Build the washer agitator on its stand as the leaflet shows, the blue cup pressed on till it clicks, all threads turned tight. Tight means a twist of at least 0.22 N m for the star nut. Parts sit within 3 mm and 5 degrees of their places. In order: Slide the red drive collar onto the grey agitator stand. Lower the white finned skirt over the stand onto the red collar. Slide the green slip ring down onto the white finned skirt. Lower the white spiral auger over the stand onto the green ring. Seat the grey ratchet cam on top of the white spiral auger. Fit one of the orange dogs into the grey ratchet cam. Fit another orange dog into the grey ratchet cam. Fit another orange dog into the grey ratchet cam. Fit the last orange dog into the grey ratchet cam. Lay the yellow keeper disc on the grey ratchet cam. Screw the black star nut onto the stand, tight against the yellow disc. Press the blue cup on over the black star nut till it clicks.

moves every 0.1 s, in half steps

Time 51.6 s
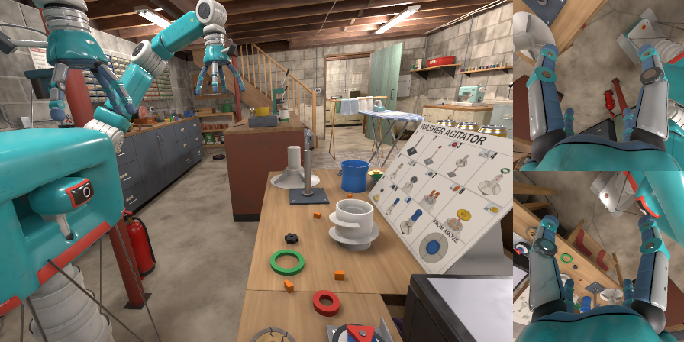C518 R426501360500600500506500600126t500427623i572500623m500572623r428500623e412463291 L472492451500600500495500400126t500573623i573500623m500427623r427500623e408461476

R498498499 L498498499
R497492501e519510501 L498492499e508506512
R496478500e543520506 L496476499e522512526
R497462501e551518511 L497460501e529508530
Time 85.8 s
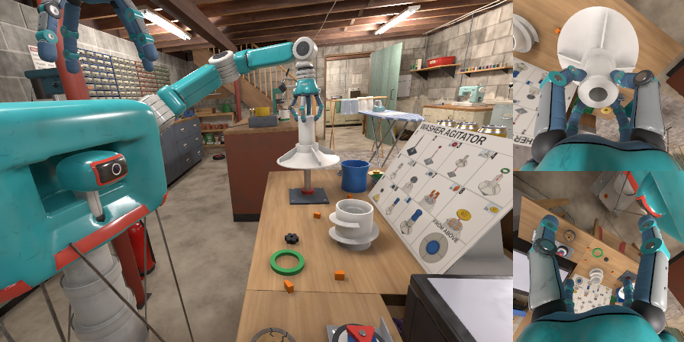C518 R452484337500600500533500594126t500427623i572500623m500572623r428500623e437465276 L542523458500600499408501540048t500530622i530500622m500469622r469500622e473472480

L497570501
L496572500
L496574500
L496572500e508516501
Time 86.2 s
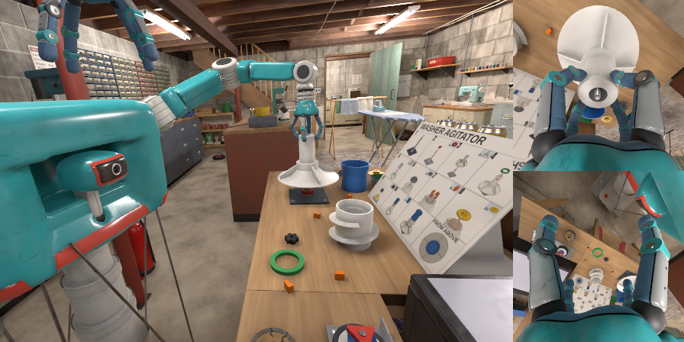C518 R452484337500600500533500594126t500427623i572500623m500572623r428500623e437465276 L542540458500600499408500540048t500530622i530500622m500469622r469500622e474477483

L494562500e509512499
L494546500e506512500
L494528500e506510500
L494516500e504506500
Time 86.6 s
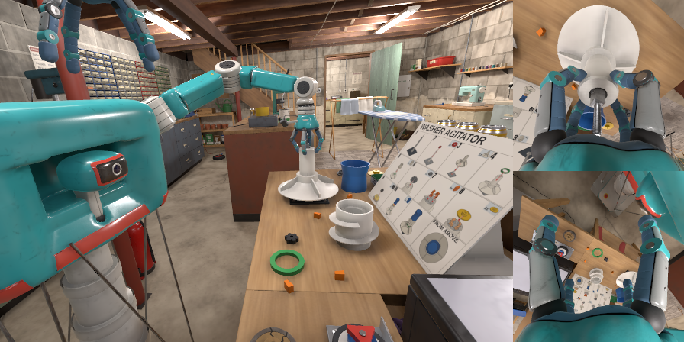C518 R452484337500600500533500594126t500427623i572500623m500572623r428500623e437465276 L543550458500600499408500540048t500530622i530500622m500469622r469500622e476480483

L494504500
hold
Lt500464477i452499461m500550461
hold
L494498500t500471484i459499474m500542474r541499474
Lt500489497i483500495m500517495r517500495
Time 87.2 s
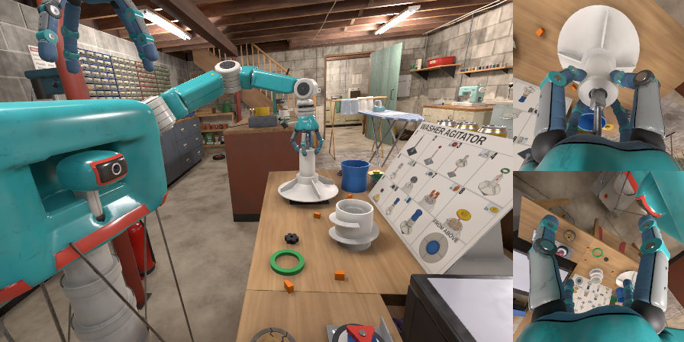C518 R452484337500600500533500594126t500427623i572500623m500572623r428500623e437465276 L543550458500600499408501539048t500530622i530500622m500468622r469500622e476480483

L493496502t500501500i500500501m500500501r500500501
Lt500502500i502500500m500498500r499500500
Lt500503500i503500500m500498500r498500500
L496498500t500504499i503500499m500498499r497500499
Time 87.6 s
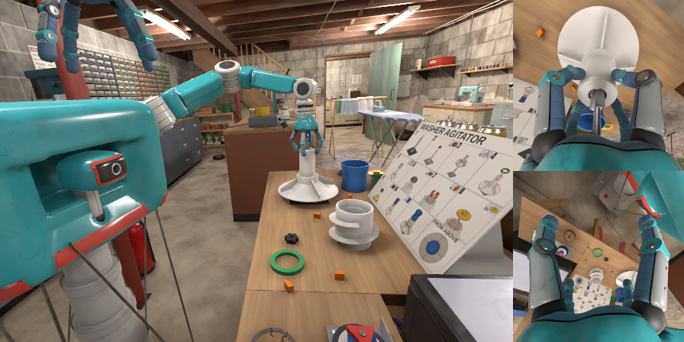C518 R452484337500600500533500594126t500427623i572500623m500572623r428500623e437465276 L542550458500600499408500540055t500533622i533500623m500464623r465500623e476480483

Lt500511501i511500500m500490500r489500500
Lt500510501m500489500r488500500
Lt500508501m500491500r492500500
Li504500500m500497500r497500500
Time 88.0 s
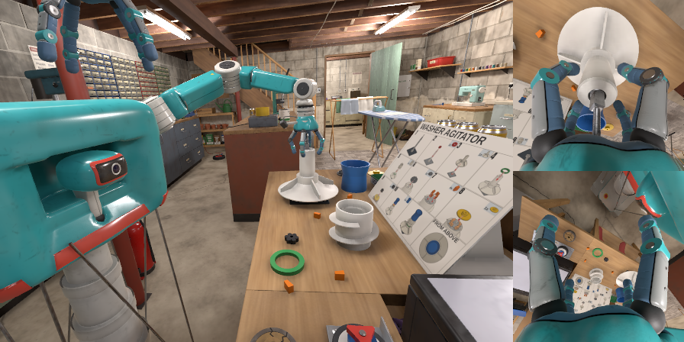C518 R452484337500600500533500594126t500427623i572500623m500572623r428500623e437465276 L542550458500600499408500540076t500543623i543500623m500454623r455500623e476480483

L499492502t500505500i505500500m500497500r497500500
L497480501t500512500i513500500m500490500r489500500
L493466502t500520500i520500500m500481500r481500500
L482460502502502501500t500522501i525500500m500476500r475500500
